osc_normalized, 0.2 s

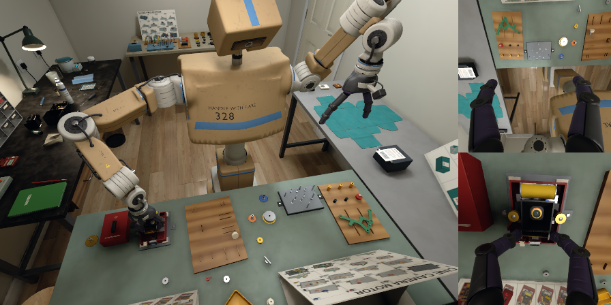R 327 -413 69, 0 -1 -100, 0 100 -1, 42, tips 0 -29 145, 0 30 146. L 298 283 478, 0 0 -100, 0 -100 0, 126, tips 0 75 146, 0 -74 147. Base. Camera 773 -179 888, -69 13 -71, 20 98 -1

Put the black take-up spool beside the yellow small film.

[0.000, 0.000, 0.000, 0.000, 0.000, 0.000, 0.57, 0.000, -0.022, 0.010, 0.000, 0.032, 0.012, 0.000, 0.000, 0.000, 0.000, 0.000, 0.000, -1.00, 0.000, 0.000, 0.000, 0.000, 0.000, 0.000, 0.000, 0.000, 0.000]
